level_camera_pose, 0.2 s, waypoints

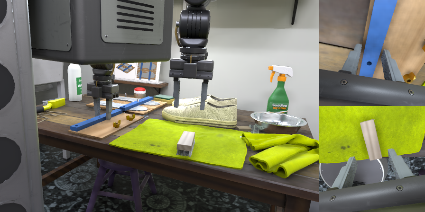R 89 156 676, 0 100 0, 97 0 -24, 60. L -201 268 914, 0 100 0, 91 0 -42, 39. Base. Camera 291, 1 24 97, 100 -4 0
R522539419500600500597500476060 L450567478500600500591500458039 B500500500

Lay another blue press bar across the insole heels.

L450567478500600500591500458000
